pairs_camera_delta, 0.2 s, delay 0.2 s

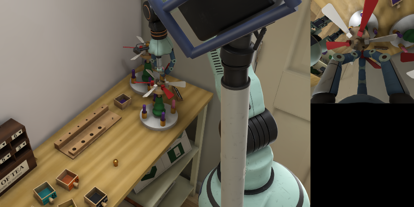R 31 -121 1386, 11 80 59, 22 -59 77, 8, tips 0 -11 145, 10 6 145, -11 6 146. Base. Camera 1815, 1 -76 -65

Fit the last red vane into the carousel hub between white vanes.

position x=+0 y=+7 z=+8 rotation rx=+1.1 ry=+0.8 rz=+4.9 grip=+13 thumb thumb_x=+0 thumb_y=+23 thumb_z=-15 index index_x=-29 index_y=-14 index_z=-22 middle middle_x=+31 middle_y=-18 middle_z=-26 | base forward=+0 left=+0 turn_left=+0.0
